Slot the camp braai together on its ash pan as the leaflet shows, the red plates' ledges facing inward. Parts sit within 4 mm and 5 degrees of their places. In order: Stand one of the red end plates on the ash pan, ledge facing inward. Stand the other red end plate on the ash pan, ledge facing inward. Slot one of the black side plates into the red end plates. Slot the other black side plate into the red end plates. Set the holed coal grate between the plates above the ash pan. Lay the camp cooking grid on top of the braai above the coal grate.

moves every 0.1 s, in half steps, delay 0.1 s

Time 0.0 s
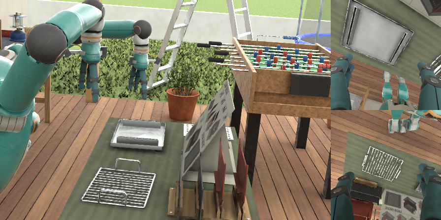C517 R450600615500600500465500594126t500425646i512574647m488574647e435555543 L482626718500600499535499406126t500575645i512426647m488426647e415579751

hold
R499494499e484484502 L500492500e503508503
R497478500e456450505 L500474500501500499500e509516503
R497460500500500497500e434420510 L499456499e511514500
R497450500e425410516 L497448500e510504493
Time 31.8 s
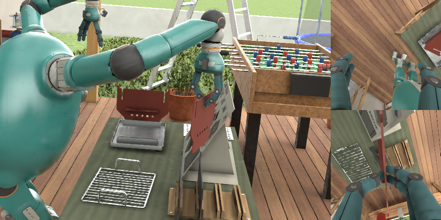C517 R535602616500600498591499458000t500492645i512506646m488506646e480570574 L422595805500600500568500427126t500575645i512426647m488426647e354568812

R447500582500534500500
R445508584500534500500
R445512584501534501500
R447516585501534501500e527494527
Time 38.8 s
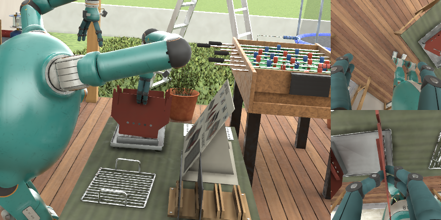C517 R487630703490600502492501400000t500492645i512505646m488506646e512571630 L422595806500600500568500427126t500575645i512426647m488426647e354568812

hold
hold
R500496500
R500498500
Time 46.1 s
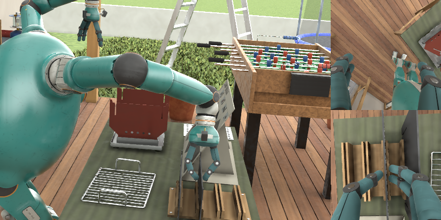C517 R537655596498594466400499504009t500486646i512514647m488512647e482575573 L422595805500600500568500427126t500575645i512426647m488426647e354568812

R500504500t500505500i500495500m500494500
Rt500506500i500494500m500494500
Rt500502499i500498499m500498499
Rt500511494i500492496m500492495
Rt500520488i500485492m500484491
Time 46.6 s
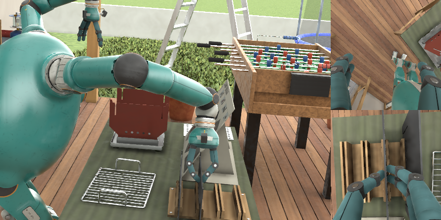C517 R537656596498594466400500504000t500491647i512508647m488508648e483575573 L422595806500600500568500427126t500575645i512426647m488426647e354568812

Rt500526484i500481490m500480489
Rt500524485
R500496500
R500490500m500480490
R500476500
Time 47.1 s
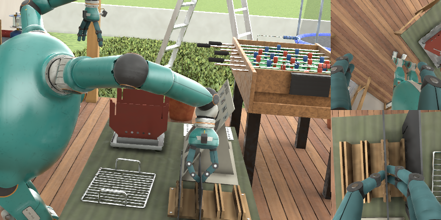C517 R537657596498594466400499504000t500493645i512507646m488507646e483575573 L422595805500600500568500427126t500575645i512426647m488426647e354568812

R500460503
R500450503
R501442501
R500448500
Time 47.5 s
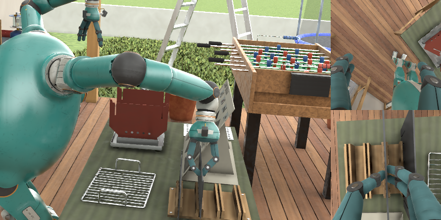C517 R537650596498594466400499504000t500493645i512507646m488507646e481574573 L422595805500600500568500427126t500575645i512426647m488426647e354568812

R500462500
R499480501
hold
hold
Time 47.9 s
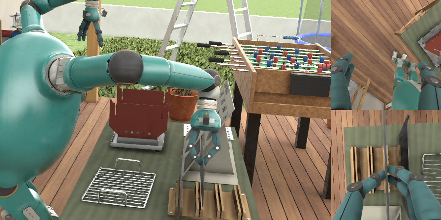C517 R537642596498594466400500504000t500493645i512507646m488507646e479573572 L422595805500600500568500427126t500575645i512426647m488426647e354568812

hold
R499490499
R497480500
R492466503
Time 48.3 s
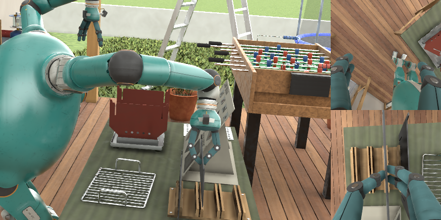C517 R537642596498594466400499504000t500493645i512507646m488507646e479572572 L422595805500600500568500427126t500575645i512426647m488426647e354568812

R484458507
R475450517
R471444530
R465446547
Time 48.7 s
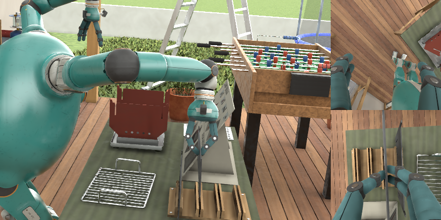C517 R534634597498594466400500504000t500493645i512507646m488507646e477571571 L422595805500600500568500427126t500575645i512426647m488426647e354568812

R464450562499500501500
R465458578
R468462589
R472466596
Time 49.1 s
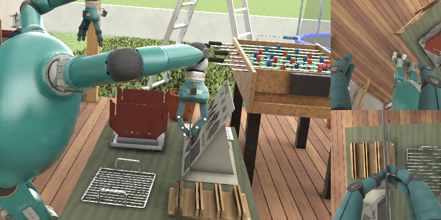C517 R526624610498594466400499504000t500493645i512507646m488507646e480571573 L422595805500600500568500427126t500575645i512426647m488426647e354568812

R475468602501500501500e560500553
R478470605e561494563
R480470606e560488573
R481470605e554482579
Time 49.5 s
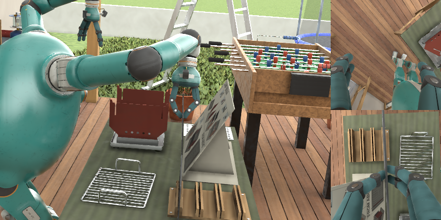C517 R521617631498594466400499504000t500493645i512507646m488507646e492571584 L422595805500600500568500427126t500575645i512426647m488426647e354568812

R481470605500500503500e547474586
R481470605e540472590
R481470605e530466592
R482472603e518456590
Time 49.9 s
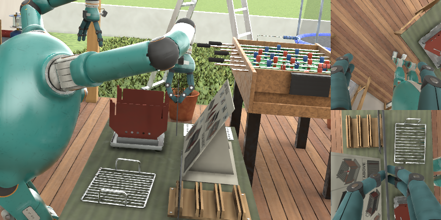C517 R517611654497594465400498503000t500493645i512507646m488507646e503566602 L422595805500600500568500427126t500575645i512426647m488426647e354568812

R482470603e505444595
R482472603e495442596
R482474603501500501500e482436601
R482476606e480448603
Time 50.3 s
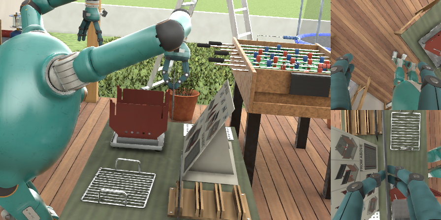C517 R513606677497594465400498504000t500493645i512507646m488507646e505555623 L422595805500600500568500427126t500575645i512426647m488426647e354568812

R482476606e484472605
R484480605e480482603
R485486603e471484606
R485494603500500500500e470498602
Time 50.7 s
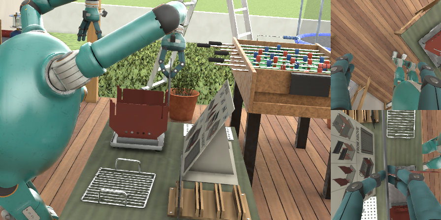C517 R510601703496594466400497504000t500493645i512507646m488507646e499547652 L422596805500600500568500427126t500575645i512426647m488426647e354568812

R487506596e475516596
R489518585501500501500e481526588
R492524574e481528571
R495530554e486528554
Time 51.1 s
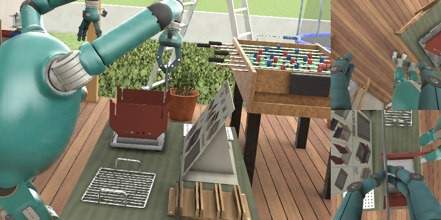C517 R507603723495594466400496504000t500493645i512507646m488507646e495552672 L422595806500600500568500427126t500575645i512426647m488426647e354568812

R497530537500500500500e492526540
R500522523e495518525
R502514513e496508513
hold
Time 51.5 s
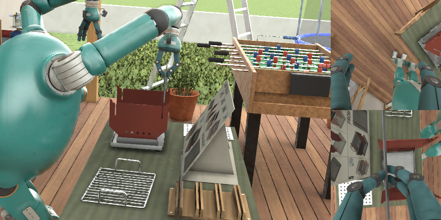C517 R507609730495594466400496504000t500493645i512507646m488507646e494555677 L422595806500600500568500427126t500575645i512426647m488426647e354568812

hold
hold
Rt500523487i500481490m500480489
hold
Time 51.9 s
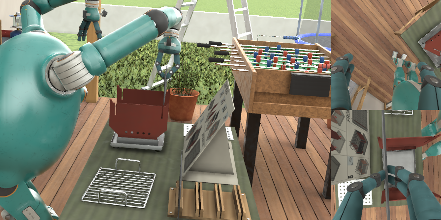C517 R507610731495594466400496504000t500493645i512507646m488507646e494556678 L422595806500600500568500427126t500575645i512426647m488426647e354568812

hold
hold
R497494500
hold
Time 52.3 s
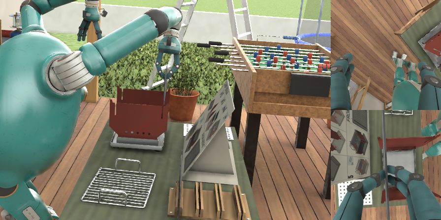C517 R507610731495594466400496504000t500493645i512507646m488507646e494556678 L422595806500600500568500427126t500575645i512426647m488426647e354568812

hold
hold
R500498500
R499500501
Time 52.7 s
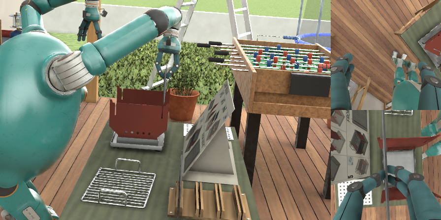C517 R507610731495594466400496504000t500493645i512507646m488507646e494556678 L422595806500600500568500427126t500575645i512426647m488426647e354568812

R499502501500498500500
R497504503
R496504501
R496506501
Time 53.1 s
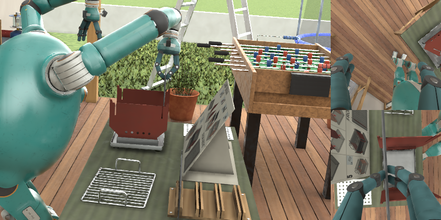C517 R506612731495594466400496503000t500493645i512507646m488507646e494556678 L422595806500600500568500427126t500575645i512426647m488426647e354568812

R499506501
R499506501
R499508501
R500508500
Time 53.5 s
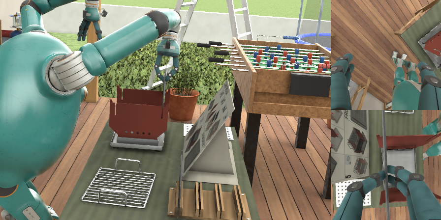C517 R506613731495594466400496503000t500493645i512507646m488507646e494557678 L422595806500600500568500427126t500575645i512426647m488426647e354568812

R500506500
hold
hold
hold
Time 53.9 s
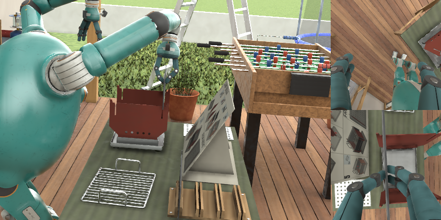C517 R506615731495594466400496503000t500493645i512507646m488507646e495558678 L422595806500600500568500427126t500575645i512426647m488426647e354568812

R497506500
R496518499
R499530499
R500534500
R500534500
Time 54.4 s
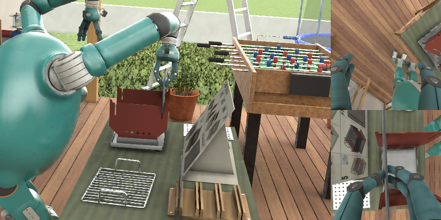C517 R506619731495594466400496503000t500493645i512507646m488507646e496559678 L422595806500600500568500427126t500575645i512426647m488426647e354568812

R499530501
R499524501
R499522501
R500522503
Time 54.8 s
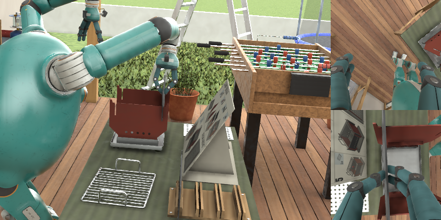C517 R506627731495594466400496503000t500493645i512507646m488507646e497562678 L422595806500600500568500427126t500575645i512426647m488426647e354568812

R500526506
R499528507
R500528506
R500524503
